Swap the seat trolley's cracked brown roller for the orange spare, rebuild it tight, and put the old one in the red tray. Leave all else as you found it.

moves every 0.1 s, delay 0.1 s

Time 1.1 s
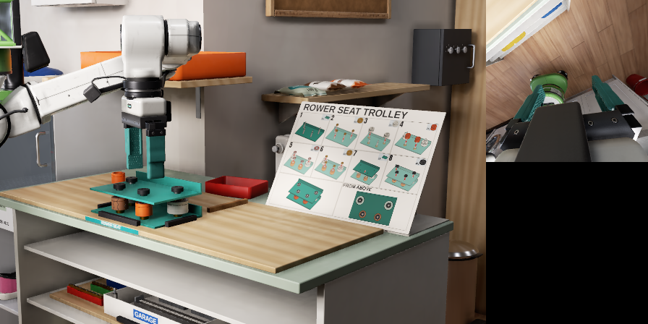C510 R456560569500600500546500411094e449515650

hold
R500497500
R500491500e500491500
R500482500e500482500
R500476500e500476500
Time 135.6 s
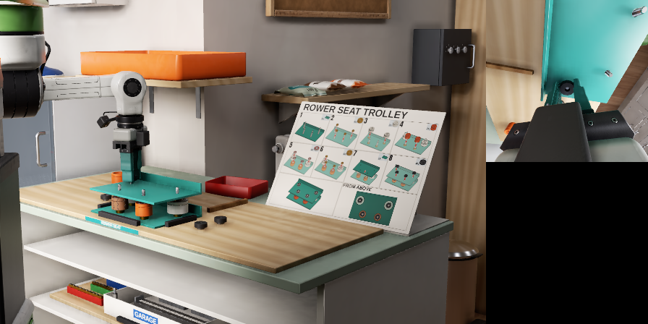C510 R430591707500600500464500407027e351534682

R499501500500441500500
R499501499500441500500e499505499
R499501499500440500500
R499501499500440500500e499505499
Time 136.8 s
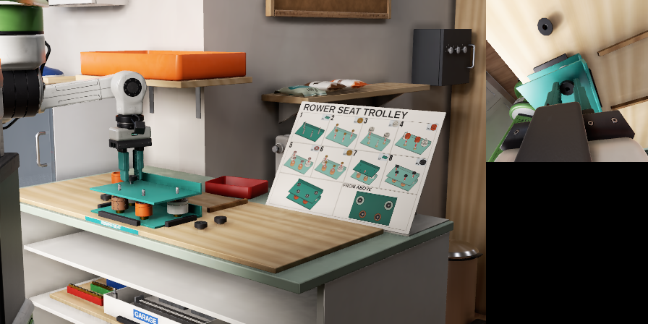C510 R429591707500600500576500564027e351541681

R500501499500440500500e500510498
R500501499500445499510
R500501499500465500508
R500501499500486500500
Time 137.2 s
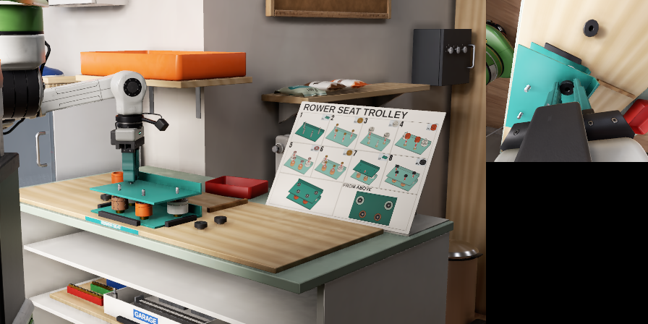C510 R429591707500600500504500600027e352545681

hold
R500499500500504499500
R500499500500524500500e498493501
R500499500500545500500
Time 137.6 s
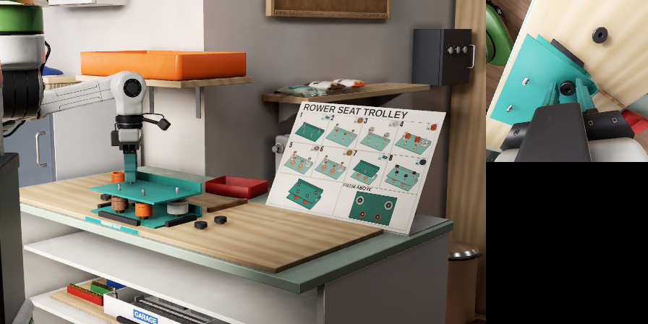C510 R429591707500600500492500600035e352546681

R500499500500557500500e499488502
R500500500500559500500
R500500500500559500500
R500500500500560500500e499492501
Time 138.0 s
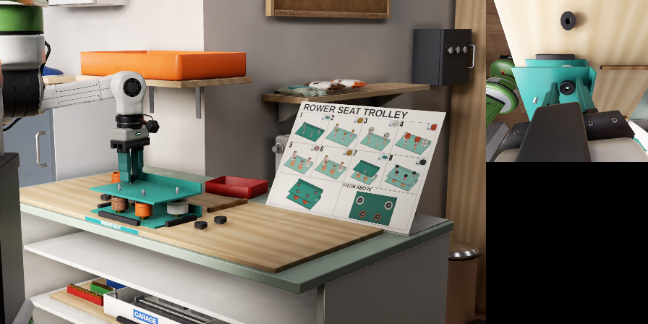C510 R429591707500600500553500585035e351542681

R500499500500560500500
R500499500500559500500
R500500500500559500500e499492501
R500500500500560500500
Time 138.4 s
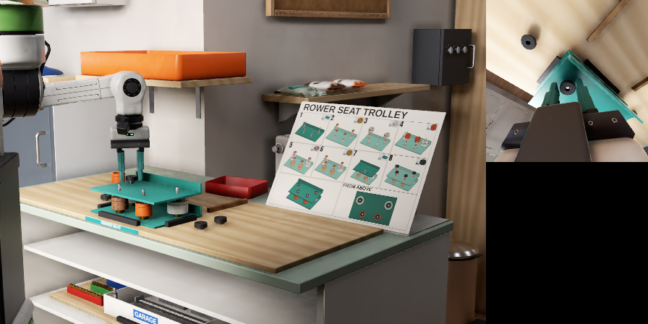C510 R429591707500600500600500505035e351539682

R500500499500560500500
R500500499500559500500e501494501
R500499500500559500500
R500499500500559500500e500492501
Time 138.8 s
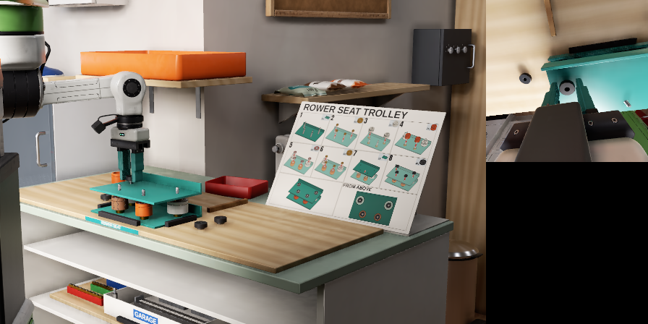C510 R429591707500600500569500428035e351536682

R500500500500560500500
R500500500500560500500e501494501
R500500500500559500500
R500499500501559500500e499495500
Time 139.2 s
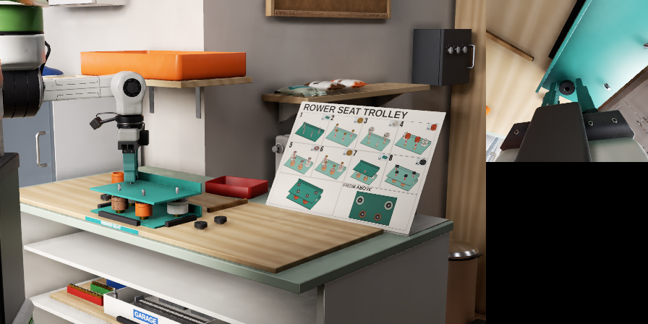C510 R429591707500600500490500400035e351534682

R500499499500560500500
R500499500500560500500e499496500
R500500500500559500500
R500500500500555500480e499496500
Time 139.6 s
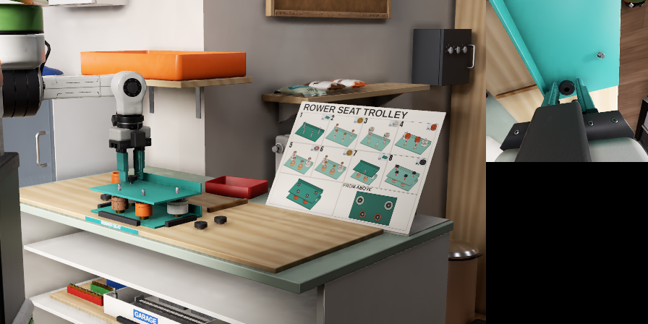C510 R429591707500600500418500442035e351532682

R500500500500536500500
hold
hold
R500500499500500500500
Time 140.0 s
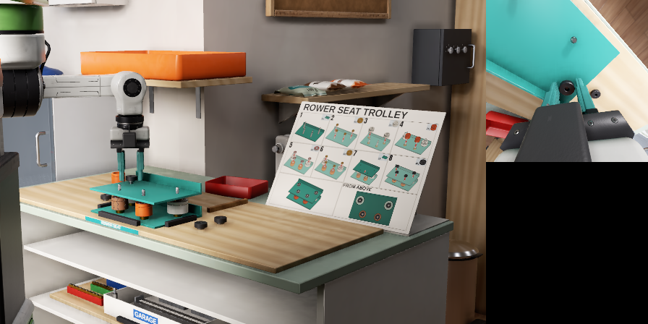C510 R429591707500600500400500491035e351531682

hold
R500500499500496500500
R500499499500476500500e500501500
R500499499500453500500e500502500
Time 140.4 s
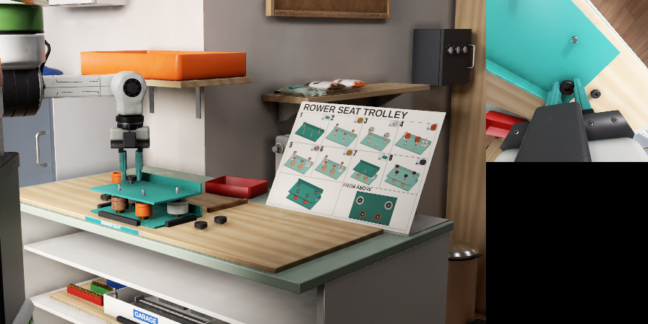C510 R429591707500600500401500490027e351531682

R500499499500441500500
R500499499500439500500e498503499
R500499499500439500500
R500499499500439500500e498503499
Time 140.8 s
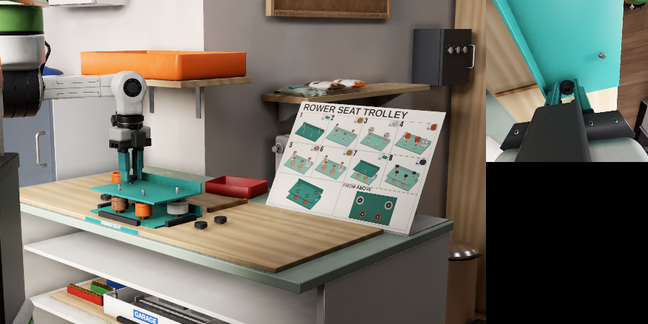C510 R429591707500600500427500432027e351533682

R500498499500439500500
R500498499500439500500e501503500
R500498500500439500500
R500498500500439500500e501503500
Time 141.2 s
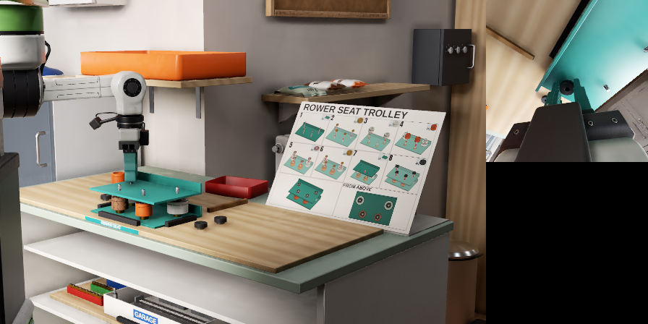C510 R429591707500600500505500400027e351535682

R500498500500438500500
R500498500500438500500e501503500
R500497500500439500500
R500497500500439500500
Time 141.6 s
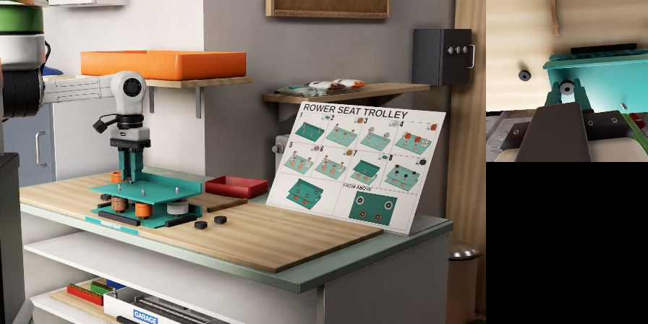C510 R429591707500600500587500450027e351537682

R500497500500439500500e499504499
R500497500500439500500
R500497500500439500500
R499497500500439500500e500506499
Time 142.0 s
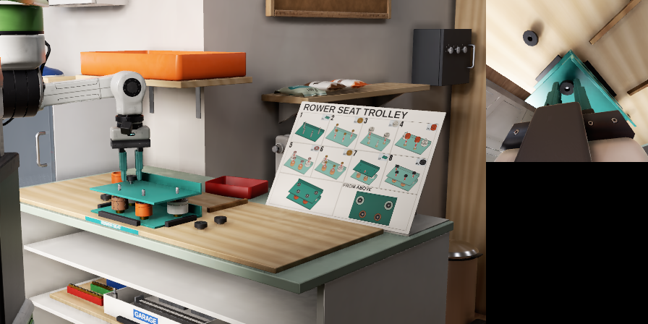C510 R429591707500600500594500534027e351539682

R499497500500439500500
R500499500500443500500
R500500500500463501500e502504500
hold
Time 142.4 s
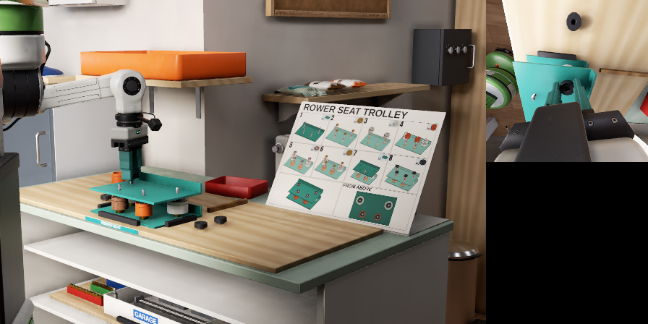C510 R429590707501600500544500590027e351543681

R500500499500497500500
hold
hold
R500497500500501500500
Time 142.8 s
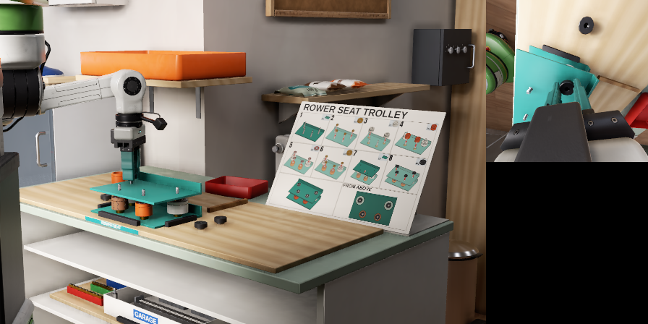C510 R429590707500600500522500597027e352543681

R500494500500502500500
R500492500500503500500
R500493500500504500500
R500494500500505500500
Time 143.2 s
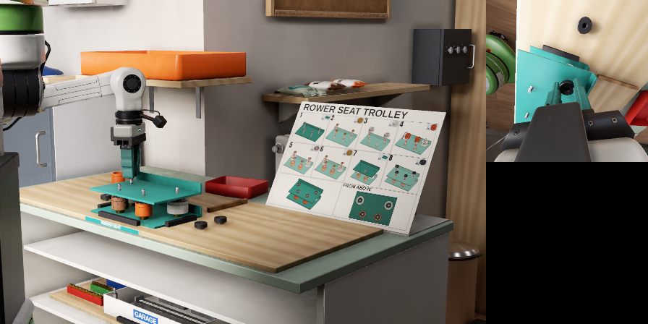C510 R429588707500600500525500597027e352542681

R499494503500507500500
R495493515500513500500
R491493529500520500500
R487495544500528500500e504487504
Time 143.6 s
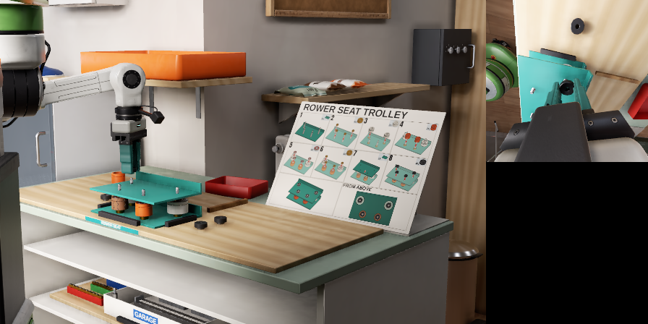C510 R429586709500600500536500593027e352540682

R485498553500534500500e508484506
R485505553501535500500
R487514546501534500500
R491528530501530500500
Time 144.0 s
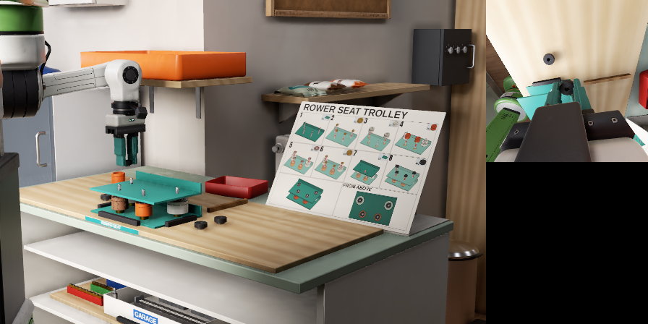C510 R423585729500600499573500569027e355535684

R496539514501525500500
R499543504501520500500e503519498
R500540501501516500500e502515498
R500527500500510500500e502512498
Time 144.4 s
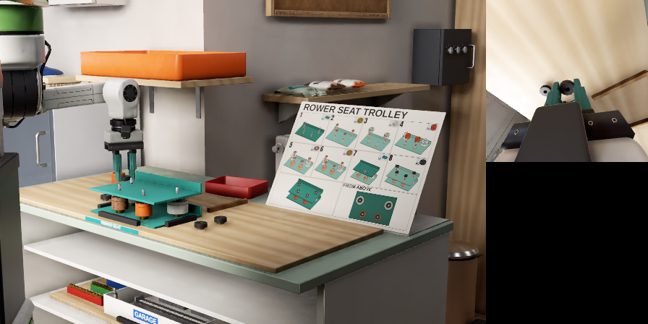C510 R421600738500600500593500537027e358541684

R500514499500504500513
R500504500
hold
R500500500
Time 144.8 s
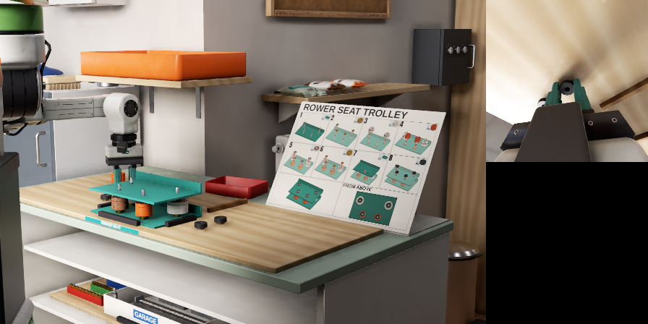C510 R420607738500600500596500529027e358544683

hold
hold
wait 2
R500492499
R500483499500498500500
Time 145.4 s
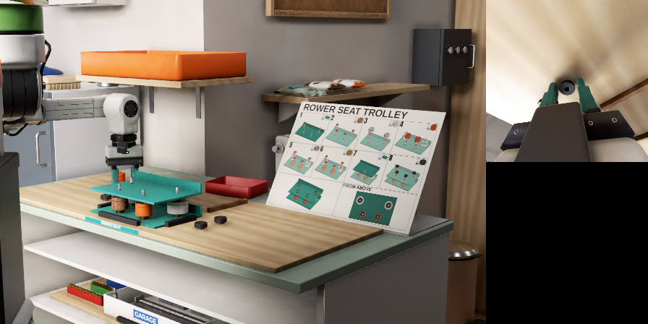C510 R420607738500600500596500529040e358544683

R500466500500494500500
R501454499500491500500
R507453493500488500500e498475503
R514462484500487500495
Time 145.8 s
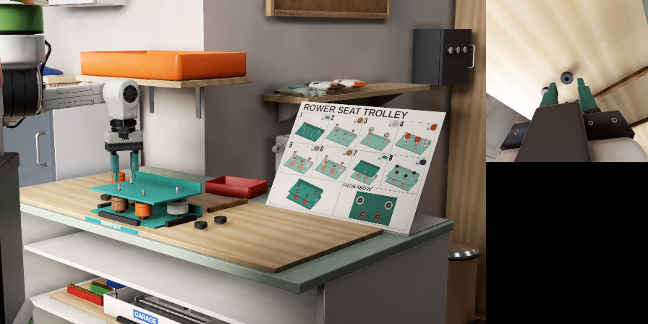C510 R421595738500600500593500536040e357539684

R526475470500486500500
R536487458499486500491
R542496452499486500500e515502505
R543499451500486500487
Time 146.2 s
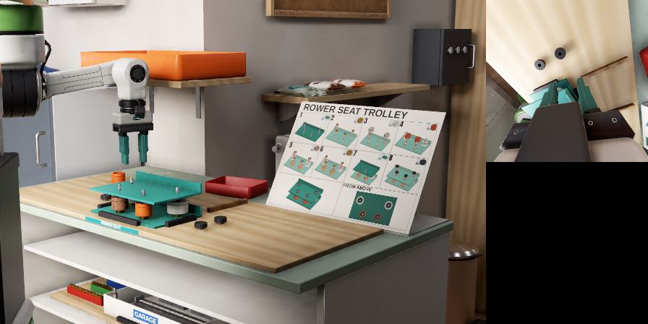C510 R430584726500600500584499554040e359534685

R542503451500486500500
R540507454499487500486
R530515466499490500500e522510504
R519521479500494500500
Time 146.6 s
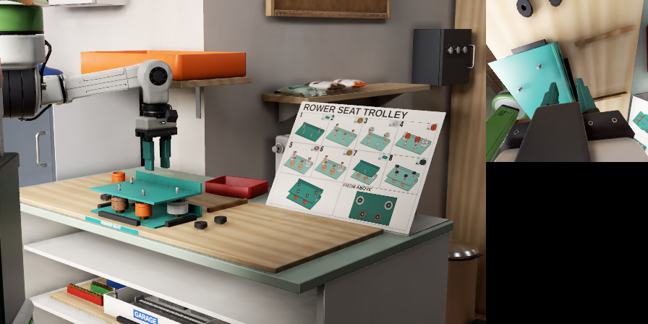C510 R448585706500600500572500569033e368537688

R508519490500497500500
R503513496
R500506500
hold
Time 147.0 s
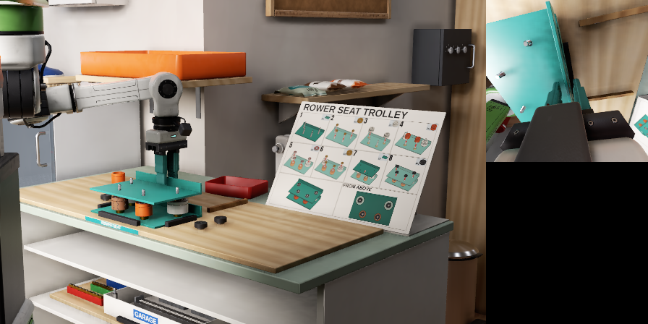C510 R453591700500600500568500573026e372541688

hold
hold
R500500500500500500495
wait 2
R500499500
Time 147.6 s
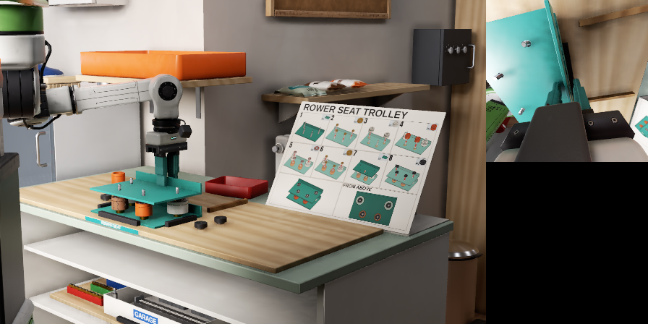C510 R453593701500600500568500573026e371541688

hold
hold
R500500500500500500495
hold
hold
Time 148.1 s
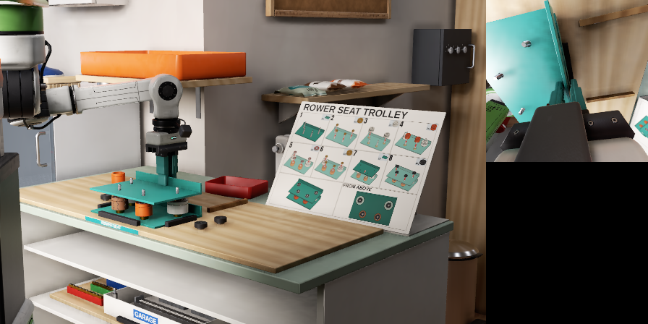C510 R453593701500600500568500573016e372541688

hold
R500499500500500500484
hold
hold
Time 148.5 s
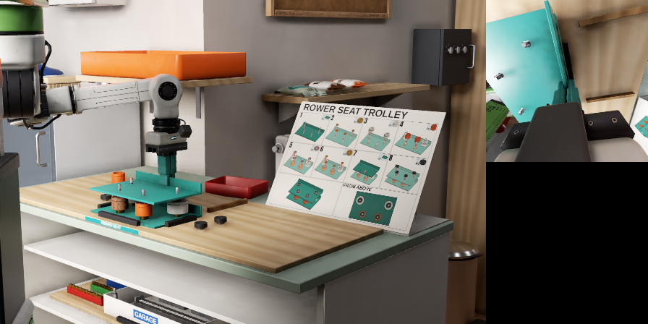C510 R453593701500600500568500573007e372541688

hold
R500498499
R500496499
R500492499499500500500
R500485500
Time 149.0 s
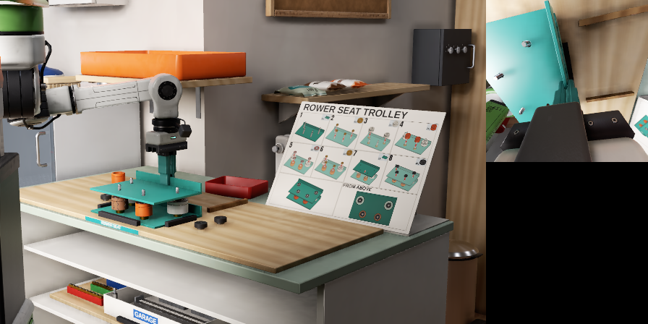C510 R453592701500600501568499573005e371541688

R500483500
R500484499499500501500
R500489499
hold
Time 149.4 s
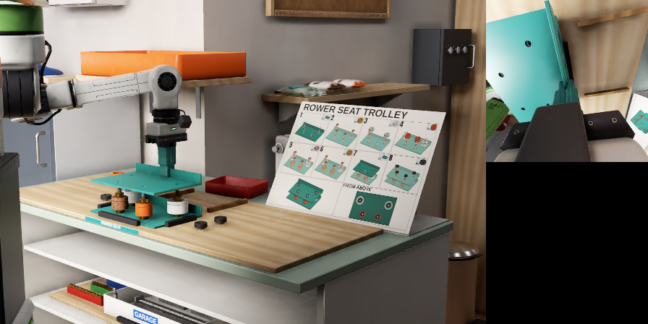C510 R453587701500600500568500573005e372539688

hold
R499498500499500502500
hold
hold
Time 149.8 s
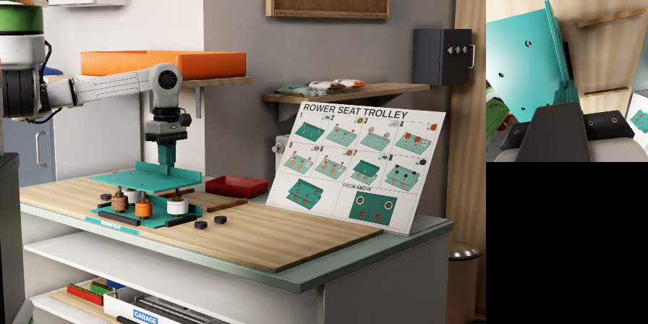C510 R453586701500600500568500573005e372538688

R503495496
R508492492
R520492481e517494504
R531494471e528495505
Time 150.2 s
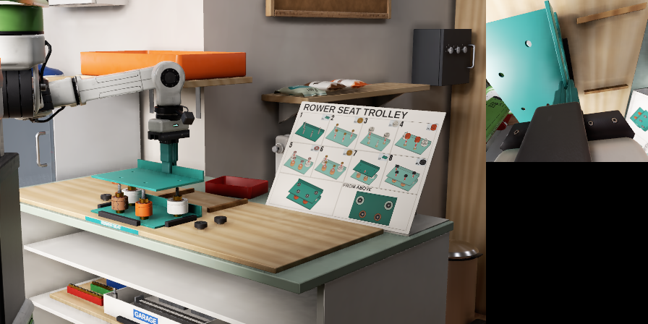C510 R455584699499600500568501573005e374538689

R541496462e539500504
R545497459e545502502
R546499457e549500500
R546499457e549499498
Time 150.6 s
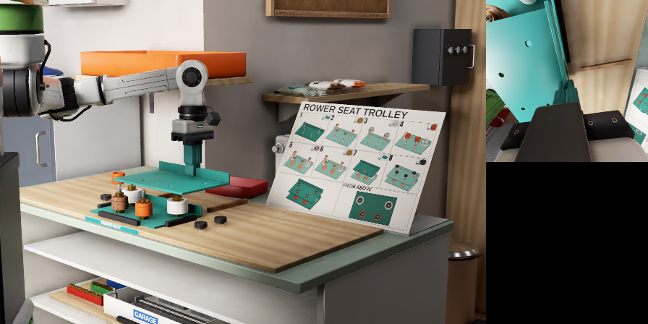C510 R472584683499600500568501574005e389537690

R546498458499500500500e550498495
R546497458e553498491
R546498458e552498488
R546498457e554498484
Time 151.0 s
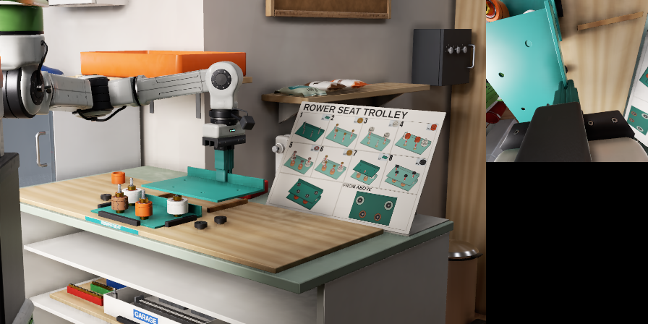C510 R491584665499600500567501574005e410537688

R546499457e552497481
R546500458e550497478
R541506462e544500477
R533514469
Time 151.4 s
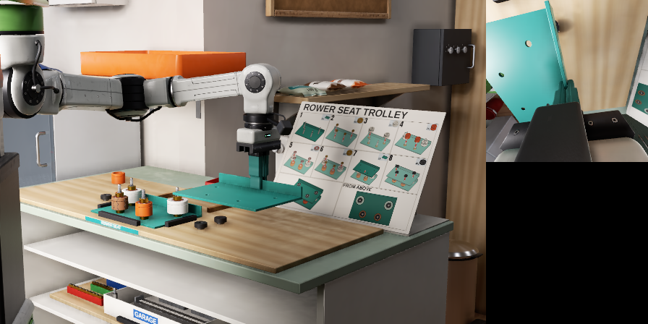C510 R510584648500600500568501574005e432536680

R520528481
R509539491
R502541498
R500534500e498517497
